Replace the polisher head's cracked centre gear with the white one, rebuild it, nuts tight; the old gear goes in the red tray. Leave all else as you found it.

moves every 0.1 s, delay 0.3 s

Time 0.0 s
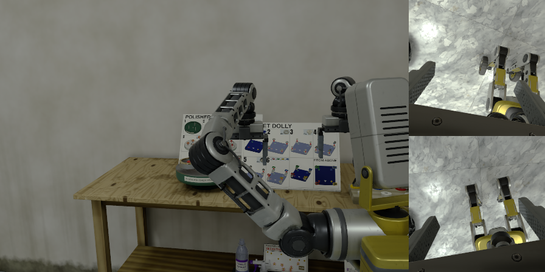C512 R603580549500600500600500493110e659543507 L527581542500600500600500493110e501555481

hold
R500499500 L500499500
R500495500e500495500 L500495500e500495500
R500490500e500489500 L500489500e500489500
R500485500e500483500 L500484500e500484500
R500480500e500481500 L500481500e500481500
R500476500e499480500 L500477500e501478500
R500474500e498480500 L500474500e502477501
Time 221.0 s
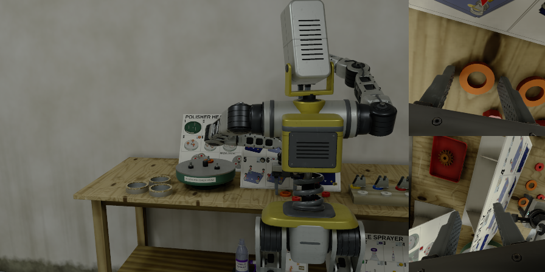C512 R609555691500600500527500404045e645522631 L579643637500600500598500483060e508580649

L500500500500500500481
hold
hold
hold
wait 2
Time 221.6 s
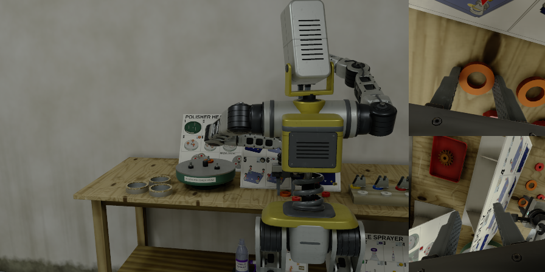C512 R609555691500600500527500404045e645522631 L579643636500600500598500483045e508580649

L499494501
L496488501
L488483504
L478479508
L467477512e464478492
L458478514e456476485
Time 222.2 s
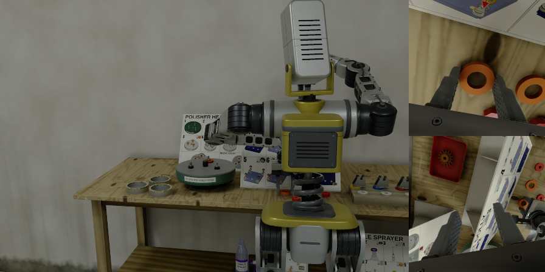C512 R609555691500600500527500404045e645522631 L578641637500600500598500483045e507579650

L455478515e454477479
L455478516
L455478516
L455477516
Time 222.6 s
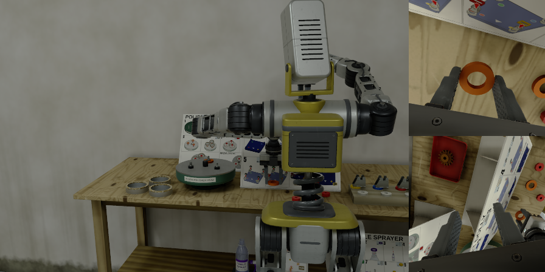C512 R609555691500600500527500404045e645522631 L564631642500600500598500483045e492570646

L455477516
L455478516
L455479516
L454480516
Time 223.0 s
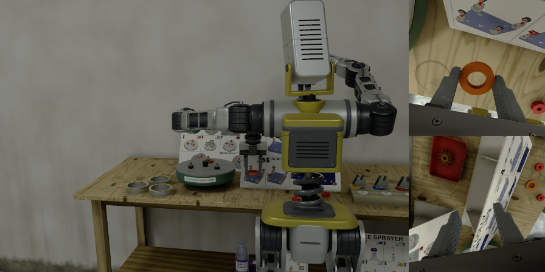C512 R609555691500600500527500404045e645522631 L545620649500600500598500483045e474561633

L453484516
L453487517
L452491517
L450495517
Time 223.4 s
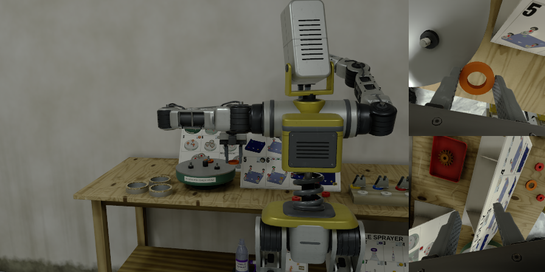C512 R609555691500600500527500404045e645522631 L525611656500600500598500483045e463556618

L450496517
L451497517
L456503515
L463510513
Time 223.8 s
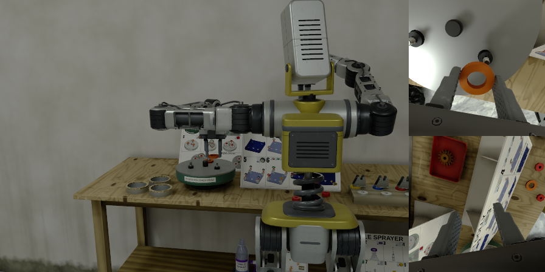C512 R609555691500600500527500404045e645522631 L503607664500600500598500483045e458553607

L476519509
L488526505
L496523502
L499514500
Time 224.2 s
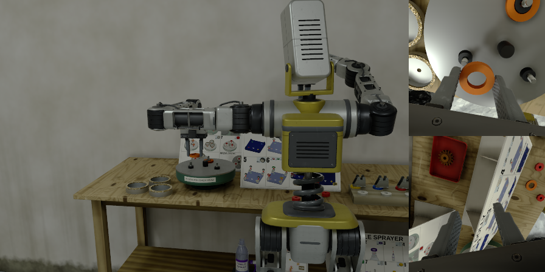C512 R609555691500600500527500404045e645522631 L484608671500600500598500483045e457553604

L500506500
hold
hold
hold
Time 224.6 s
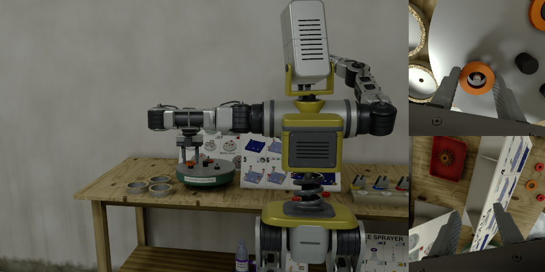C512 R609555691500600500527500404045e645522631 L481617672500600500598500483045e457554604

L501501499
L501502499
L500504500
L500505500
L500505500
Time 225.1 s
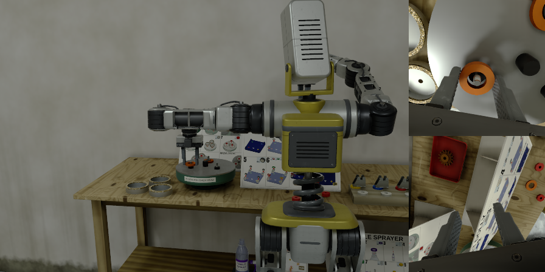C512 R609555691500600500527500404045e645522631 L481618672500600500598500483045e457554604

L500504500
L500504500
L500505500
hold
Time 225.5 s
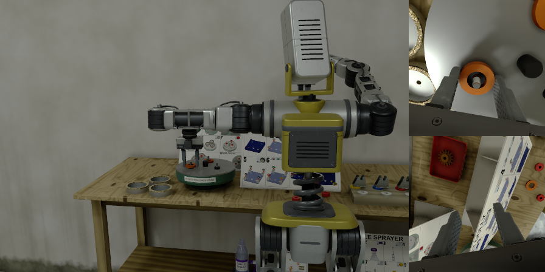C512 R609555691500600500527500404045e645522631 L481620672500600500598500483045e457554604

hold
L500501500500500500515
hold
hold
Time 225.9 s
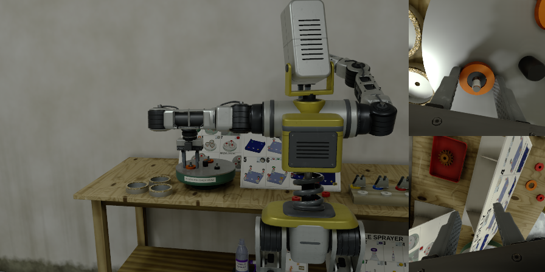C512 R609555691500600500527500404045e645522631 L481621672500600500598500483045e457554604

hold
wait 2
L500492500
L502484500
L508476498
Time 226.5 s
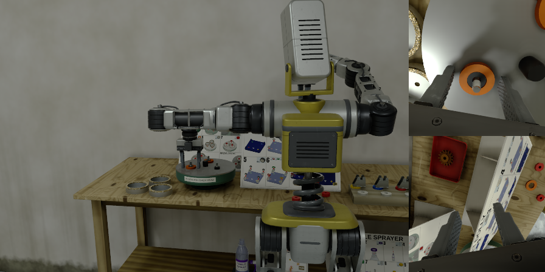C512 R609555691500600500527500404045e645522631 L481621672500600500598500483060e457554604

L516474495
L528479491
L538487488
L545495486
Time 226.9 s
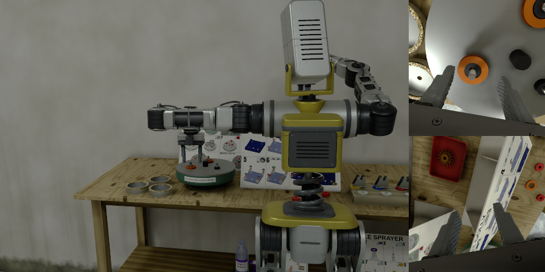C512 R609555691500600500527500404045e645522631 L483615671500600500598500483060e457554604

L548499484
Re500501500 L549500484e506500518
L548501484
L548502485
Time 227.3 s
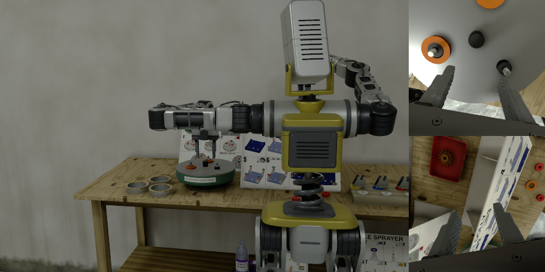C512 R609555691500600500527500404045e645522631 L501609665499600500598501483060e458554606

L548505484
L547509485
L547512485
L547514485
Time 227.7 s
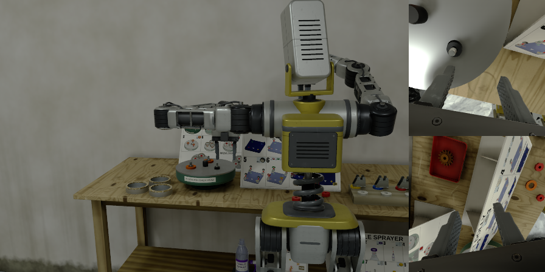C512 R609555691500600500527500404045e644522631 L522609658499600500598501483060e462554616

L546515485e530507535
L546515485e534510534
L547514485e539513533
L547514485e541515530
